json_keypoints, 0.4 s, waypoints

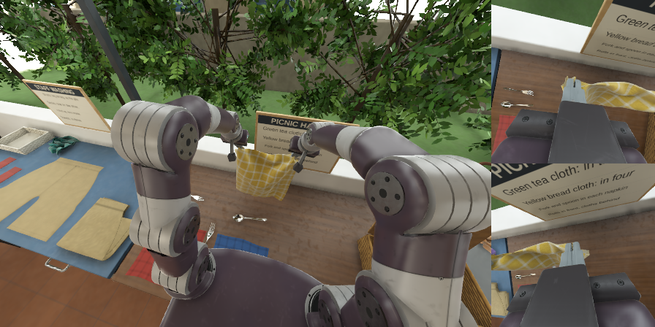R 530 -52 414, 51 15 -85, 5 -99 -15, 3. L 525 183 413, 53 0 -85, 1 -100 1, 2. Base. Head 15 48. Camera 18 21 882, 64 17 -74, 26 -97 0
{"right": {"points": [469.1, -70.0, 515.3, 529.9, -40.3, 415.6, 531.0, -62.9, 412.1]}, "left": {"points": [461.0, 183.3, 514.7, 524.7, 172.0, 413.1, 524.6, 194.0, 412.9]}, "base": [0.0, 0.0, 0.000], "head": [0.262, 0.839]}

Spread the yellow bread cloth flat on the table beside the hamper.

{"right": {"points": [468.8, -70.0, 515.2, 529.6, -38.9, 415.7, 530.9, -64.5, 411.8]}, "left": {"points": [461.1, 183.4, 514.6, 524.9, 173.0, 413.0, 524.8, 193.0, 412.9]}, "base": [0.0, -0.1, 0.000]}
